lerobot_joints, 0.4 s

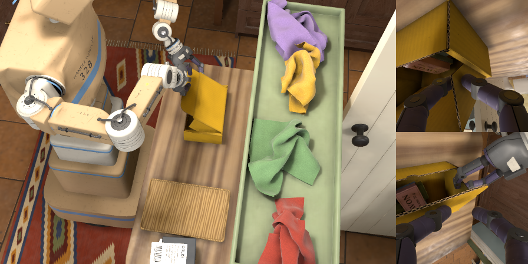R joints 104 18 -94 101 -53 1 92, 430 20 212, 21 55 -80, 1 82 57, 25, tips 0 -21 146, 0 20 147. L joints 79 35 -98 119 -38 -51 28, 462 100 98, 65 -36 -67, 48 88 0, 0, tips 0 7 145, 0 -8 147. Torso joints 466. Base. Camera 584 -960 1646, -6 48 -88, 99 14 1
{"right_j1.pos": 103.9, "right_j2.pos": 17.8, "right_j3.pos": -93.6, "right_j4.pos": 101.0, "right_j5.pos": -52.7, "right_j6.pos": 0.8, "right_j7.pos": 91.5, "right_grip.pos": 20, "right_thumb_x.pos": 0.0, "right_thumb_y.pos": -21.3, "right_thumb_z.pos": 146.3, "right_index_x.pos": 0.0, "right_index_y.pos": 20.1, "right_index_z.pos": 146.9, "left_j1.pos": 78.5, "left_j2.pos": 35.5, "left_j3.pos": -97.9, "left_j4.pos": 119.2, "left_j5.pos": -38.1, "left_j6.pos": -51.0, "left_j7.pos": 28.2, "left_grip.pos": 0, "left_thumb_x.pos": 0.0, "left_thumb_y.pos": 6.9, "left_thumb_z.pos": 145.2, "left_index_x.pos": 0.0, "left_index_y.pos": -8.2, "left_index_z.pos": 147.0, "t1.pos": 465.5, "forward.pos": 0.0, "left.pos": 0.0, "turn_left.pos": 0.0}

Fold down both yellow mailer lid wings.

{"right_j1.pos": 103.9, "right_j2.pos": 18.0, "right_j3.pos": -93.6, "right_j4.pos": 100.9, "right_j5.pos": -52.6, "right_j6.pos": 0.8, "right_j7.pos": 91.2, "right_grip.pos": 20, "right_thumb_x.pos": 0.0, "right_thumb_y.pos": -21.3, "right_thumb_z.pos": 146.3, "right_index_x.pos": 0.0, "right_index_y.pos": 20.0, "right_index_z.pos": 147.0, "left_j1.pos": 78.5, "left_j2.pos": 35.5, "left_j3.pos": -97.9, "left_j4.pos": 119.0, "left_j5.pos": -38.0, "left_j6.pos": -50.6, "left_j7.pos": 28.0, "left_grip.pos": 0, "left_thumb_x.pos": 0.0, "left_thumb_y.pos": 0.8, "left_thumb_z.pos": 143.1, "left_index_x.pos": 0.0, "left_index_y.pos": 11.8, "left_index_z.pos": 136.0, "t1.pos": 465.5, "forward.pos": 0.0, "left.pos": 0.0, "turn_left.pos": 0.0}
